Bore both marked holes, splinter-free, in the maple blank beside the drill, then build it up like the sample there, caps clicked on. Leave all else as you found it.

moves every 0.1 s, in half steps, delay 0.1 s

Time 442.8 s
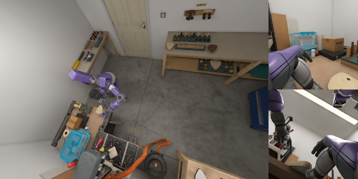C564 R264883364483500401500400500050t515514625i521581626m504579625r487579622e233866458 L280862313435575510554537576056t515502625i515405625m506457575r490460566e384809363

Rt500478499i495521498m502468462r502465468
Rt500480498i495517497m502476457r502468455
Rm501490469r502484459
Ri499504499m500499488
Rm500500495
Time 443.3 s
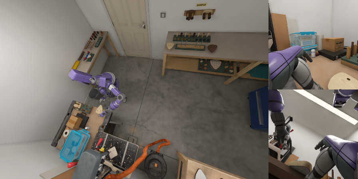C564 R264883364483500401500400500070t515489623i515605624m506544577r490540572e233866458 L280862313435575510554537576056t515502625i515405625m506457575r490460566e384809363

Rr500500497
Lt505498501i501497500
Lt532479500i503488497m499500514r500501506
Lt554451487i506469487m498471545r498492533
Lt551427467i509461477m498418544r495450553
Lt517419453i509466476m499398515r492406532
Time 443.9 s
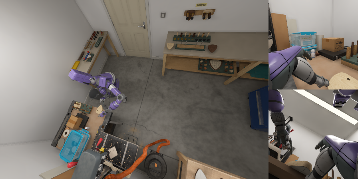C564 R264883364483500401500400500071t515488623i515606624m506544574r490540566e233866458 L280862313435575510554537576045t547483625i517391622m505455594r490461577e384809363

Lt487438460i506481483m500423486r494405497
Lt483467478i503492492r497441477
Lt491489491m500490491
Lt494496498m500494494r500495495
R498496498506498499500t500510501i500495501
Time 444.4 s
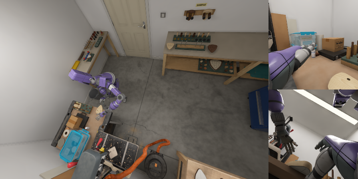C564 R264883364483500401500400500071t515488623i515606624m506544574r490540566e233866458 L280862313435575510554537576029t561398575i526356597m504352607r482356599e384809363

R491490498514492499500t500515501i500489502 Lm500496497r500499498
R487486499522486499500t500515498i500489501 Lr500500499
R485480499529480500500t500511493i500487496
R484478499533478501500t501512486i500488490 Lm500500499
R483478498533478501500t501510485i501488484 Lm500499498
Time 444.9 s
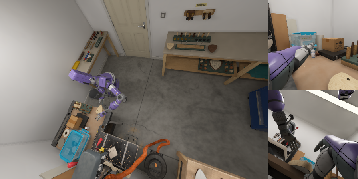C564 R262881364492515401500401485047t515505622i515592625m506544574r490540566e225863466 L280862313435575510554537576030t556396574i527356597m504346602r482355597e384809363

R485478497533480499500t501508490i501489487
R485478497533480499500t500505495i500497493 Lm500499498
R485478495533480499500i500497497 Lm500498497
R485478495533480499500t500502499i500498498e471478525
R487480495531480500500t500508498i501491497m500500497r500501498e492482528 Lm500497497
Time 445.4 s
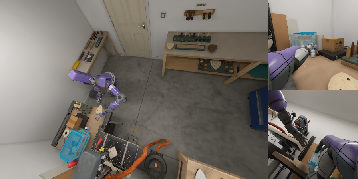C564 R259877363510544411506410456028t516518607i516577608m506544574r490540566e213856476 L280862313435575510554537576029t556396574i527356597m504349605r482356597e384809363

R489480494529480500500t500501500i500499500m500499500r500501500e537494537
R490478494529480500500t500499500m500500501e610508544 Lm500497496
R489478496527480500500r500500501e643516528 Lm500498497
R485484497531482501500e605516496 Lm500500499
R478484494535484501500e544520468 Lm500501501
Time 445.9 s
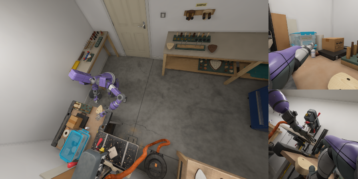C564 R256871362526567430516426435025t516519606i516575607m506544574r490541566e233856484 L281862313435575510554537576031t556396574i527356597m504346601r482356597e384809363

R471484490539488500500e492524453 Lm500501501
R463484488539496500500e473526442
R456482485537506500500e464524438
R448484485535516501500e468522439
R443486484531522501500e481518441
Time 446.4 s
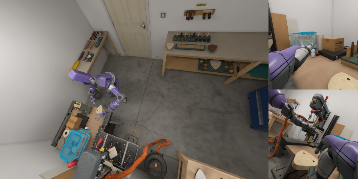C564 R248868361529584455520448417025t516519606i516575607m506544575r490541566e230861472 L280862313435575510554537576030t556396574i527356597m504347602r482356597e384809363

R443488482527528502500e480512447
R443490482523532503500e481510451
R445494483521532504500e484508452
R445494483519532504500e475506452
R445494483518534506500e478504447
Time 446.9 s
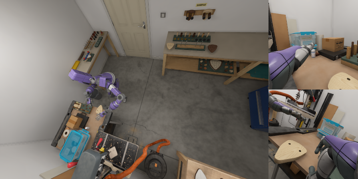C564 R233865357519594470498470405025t516519606i516575607m506544575r490541566e224865459 L280862313435575510554537576030t556396574i527356597m504347602r482356597e384809363

R443494484520534506500e489504441
R445494483520534506500e496504435
R445494481520532506500e478496437
R445494481520532506500e460490439
R443494482520534506500e466486438
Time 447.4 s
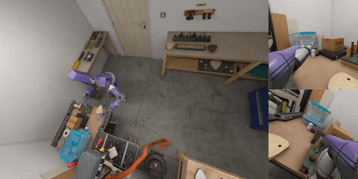C564 R218864353507598483469486406025t516519606i516575607m506544575r490541566e220865443 L281862313435575510554537576030t556396574i527356597m504347602r482356597e384809363

R443496482519534504500
R442498478517532504500
R444518469513524505500
R451534462509514504500
R470528474504506501500
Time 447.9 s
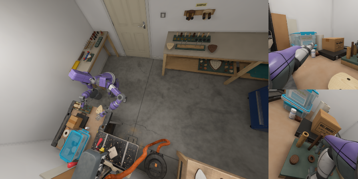C564 R202864348501600498444499417025t516519606i516575607m506544575r490541566e214862428 L281862313435575510554537576030t556396574i527356597m504347602r482356597e384809363

R490510490
hold
hold
hold
hold
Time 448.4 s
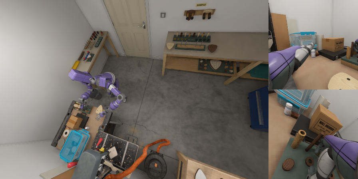C564 R198868344500600500442500418025t516519606i516575607m506544575r490541566e213861427 L280862313435575510554537576030t556396574i527356597m504347602r482356597e384809363

R495518497
R490534494
R493540495
R496536499
R500522500
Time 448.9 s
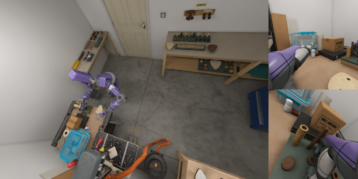C564 R197874343500600500442500418025t516519606i516575607m506544575r490541566e214862429 L280862313435575510554537576030t556396574i527356597m504347602r482356597e384809363

R500508500
hold
Rt500503500i500497500
Rt501505500i501495500
hold
Ri501495500
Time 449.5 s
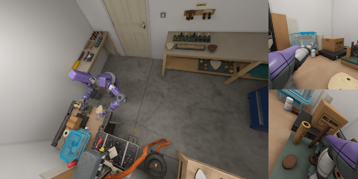C564 R197876343500600500442500418019t517523607i517571607m506544575r490541566e214862430 L280862313435575510554537576030t556396574i527356597m504347602r482356597e384809363

Ri500495501
Rt500502500
Rt500502500i500495500
Rt501504500i501495500
Rt500501499i500498499m500500499r500500499
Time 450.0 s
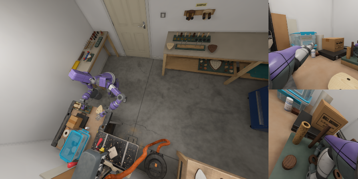C564 R197876343500600500442500418015t517525607i517566608m506544574r490541566e214862430 L280862313435575510554537576030t556396574i527356597m504347602r482356597e384809363

Rt500503498i501497498m500500497r500500497
hold
Rt500504499i501495499m500500497r500500497
Rm500500497r500500497
Rm500500497
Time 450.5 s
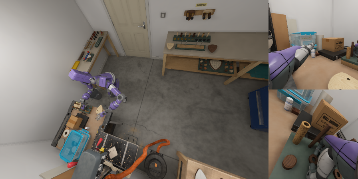C564 R197876343500600500442500418013t517526606i518566608m506544571r490541563e214862430 L280862313435575510554537576030t556396574i527356597m504347602r482356597e384809363

Ri500495498m500500497r500500497
R500500500
R500490500m500500497r500501497
R501478504
R507462521
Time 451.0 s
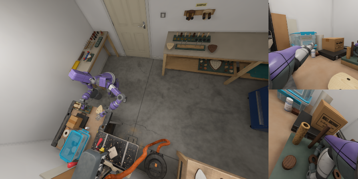C564 R197875343500600500442500418013t517526607i517566608m506544567r490541558e214862430 L280862313435575510554537576030t556396574i527356597m504347602r482356597e384809363

R517454539i501495498m500501498r500501499
R546464541500492500500
R573480525500482500500
R590496501500474500500
R593506478500472500500e515502484
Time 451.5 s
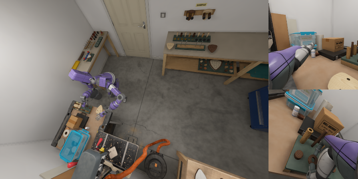C564 R208867351500600499449499414014t517526607i517566608m506545564r490542557e216863432 L280862313435575510554537576030t556396574i527356597m504347602r482356597e384809363

R597512467502470500500e496496474 L500500500
R595512465502470500500e498494470
R595512465500470498500e497492468
R595512467500472498500e499490466
R593512468500472498500e495486460
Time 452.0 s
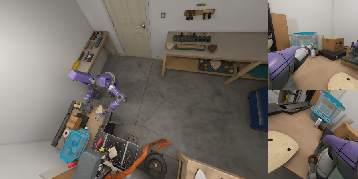C564 R233870342500600500474500404014t517526607i517566608m506545564r490542557e217862426 L280862313435575510554537576030t556396574i527356597m504347602r482356597e384809363

R593510466500470498500e496484454
R595512465500470498500e493480448
R595512465500470498500e494476444
R587510469500472498500e492472444
R576508473500476498500e493470448
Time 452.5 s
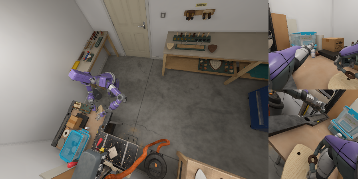C564 R258873334500600500500500400014t517526607i517566608m506545564r490542557e216858413 L280862313435575510554537576030t556396574i527356597m504347602r482356597e384809363

R544506484e495480468
R515502495500496500500
hold
hold
R497522497
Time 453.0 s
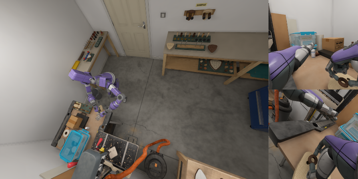C564 R266874331500600500508500400014t517526607i518566608m506545564r490542557e215853406 L280862313435575510554537576030t556396574i527356597m504347602r482356597e384809363

R498542492
R499544494
R500530498i500496499
Rt500501500i500499500
R500506500t500499500i500501500
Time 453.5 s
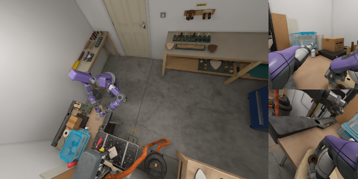C564 R266882330500600501508501400014t517526607i517566608m506545564r490542557e216855408 L280862313435575510554537576030t556396574i527356597m504347602r482356597e384809363

R500502500t500498500i500501500
Rt500497500i500502500
Rt500497500i500502499
Rt499494500i499506499m500500502r500499501
Rt499496500m500499505r500499505
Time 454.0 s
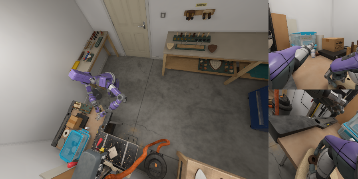C564 R266882330500600500508500400018t517523607i517568608m506545564r490542557e216855408 L280862313435575510554537576030t556396574i527356597m504347602r482356597e384809363

Rt499498500m500499507r500498506
Rm500499507r500499506
Rr500499504
Rm500500503
hold
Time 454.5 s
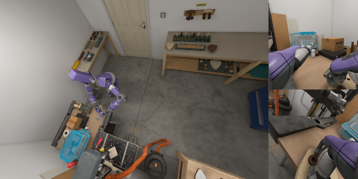C564 R266882330500600500508500400023t516520607i516573607m506544573r490540565e216855408 L280862313435575510554537576030t556396574i527356597m504347602r482356597e384809363

Rr500500501
hold
R500494500
R496468501
R487442505t500499500i500502500
R458442515
R428456528500498500500
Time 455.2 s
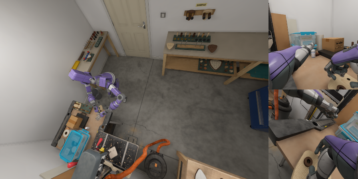C564 R262873331500600500508500400025t516519607i516575608m506544574r490540566e213853407 L281862313435575510554537576030t556396574i527356597m504347602r482356597e384809363

R411474534
R404486537e421486552
R404492537
R402492538
R402492538500498500500
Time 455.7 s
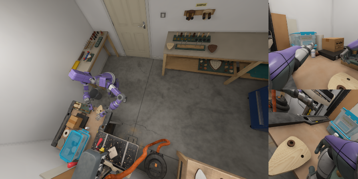C564 R240868340500600500509500400025t516519607i516575608m506544574r490540566e197851417 L280862313435575510554537576030t556396574i527356597m504347602r482356597e384809363

R404492537
R403492535
R402492538
R404492537502498500500
R404492537
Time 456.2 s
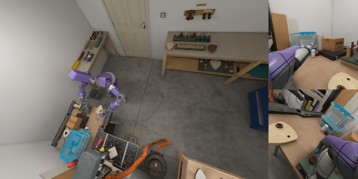C564 R212866351500600500510500401025t516519607i516575608m506544574r490540566e177839440 L280862313435575510554537576030t556396574i527356597m504347602r482356597e384809363

R399492536
R401492536
R401494536500498500500
R404498529
R421514503
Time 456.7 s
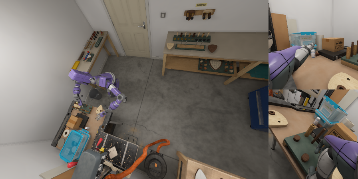C564 R188864359500600500512500401025t516519607i516575608m506544574r490540566e169825454 L280862313435575510554537576030t556396574i527356597m504347602r482356597e384809363

R442528480
R473524477
R490510490
hold
R500500502
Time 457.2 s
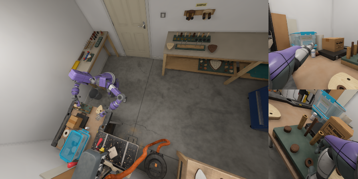C564 R178868357501600500512500401025t516519607i516575608m506544574r490540566e168823454 L280862313435575510554537576030t556396574i527356597m504347602r482356597e384809363

R502502500
R500516500
R500532500
R500536500
R500532500
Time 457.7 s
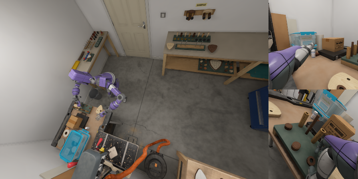C564 R178873357501600500512500401025t516519607i516575608m506544574r490540566e169826455 L280862313435575510554537576030t556396574i527356597m504347602r482356597e384809363

R500520500
hold
hold
Rt500503499i500497500
Rt501505499i501495500
hold
